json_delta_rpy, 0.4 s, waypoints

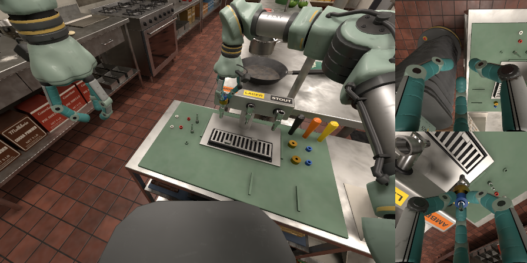R 606 -99 1028, 0 0 -100, 9 100 0, 17, tips 0 -17 146, 15 9 147, -13 8 146. L 375 230 1146, 0 0 -100, 98 17 0, 28, tips 0 22 147, 19 -11 146, -19 -11 146. Base. Head 0 48. Camera 106 1 1382, 67 0 -75, 0 -100 0

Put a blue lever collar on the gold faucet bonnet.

{"right": {"position": {"x": 0.2, "y": -0.6, "z": 0.8}, "rotation": {"roll": -0.1, "pitch": 0.1, "yaw": 2.5}, "grip": 0.22, "thumb": {"thumb_x": 0.0, "thumb_y": -8.9, "thumb_z": 0.0}, "index": {"index_x": 7.7, "index_y": 3.9, "index_z": 0.0}, "middle": {"middle_x": -8.3, "middle_y": 5.0, "middle_z": 0.2}}, "left": {"position": {"x": 0.0, "y": 0.1, "z": 0.0}, "thumb": {"thumb_x": 0.0, "thumb_y": -0.7, "thumb_z": 0.0}, "index": {"index_x": 0.1, "index_y": 0.0, "index_z": 0.0}, "middle": {"middle_x": -0.1, "middle_y": 0.0, "middle_z": 0.0}}}
